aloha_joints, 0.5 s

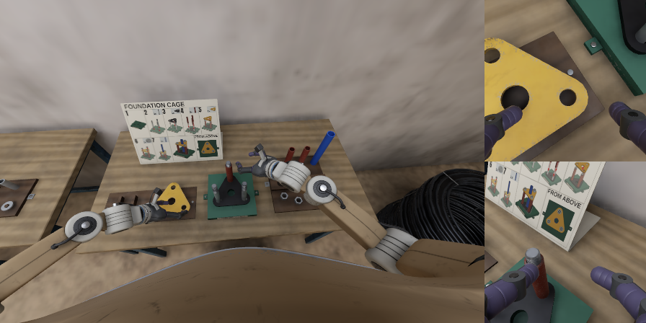R joints 9 14 -36 96 -13 -37 111, 456 -50 207, 66 49 -56, 59 -80 -1, 48, tips 0 -33 146, 0 32 147. L joints 6 42 -43 92 -27 -27 142, 340 240 72, 39 -35 -85, -50 -86 12, 80, tips 0 49 146, 0 -48 146. Torso joints 730. Base. Head -5 57. Camera 83 -5 774, 54 -5 -84, -9 -100 0
[0.096, 0.731, -0.752, 1.610, -0.477, -0.473, 2.471, 0.63, 0.000, 0.049, 0.146, 0.000, -0.048, 0.146, 0.152, 0.238, -0.631, 1.668, -0.221, -0.643, 1.933, 0.38, 0.000, -0.033, 0.146, 0.000, 0.032, 0.147, 0.730, 0.000, 0.000, 0.000, -0.088, 0.996]

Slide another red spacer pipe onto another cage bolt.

[0.097, 0.732, -0.752, 1.610, -0.478, -0.474, 2.472, 0.64, 0.000, 0.049, 0.146, 0.000, -0.048, 0.146, 0.055, 0.354, -0.507, 1.668, -0.083, -0.575, 1.978, 0.38, 0.000, -0.033, 0.146, 0.000, 0.032, 0.147, 0.730, 0.000, 0.000, 0.000, -0.089, 0.994]
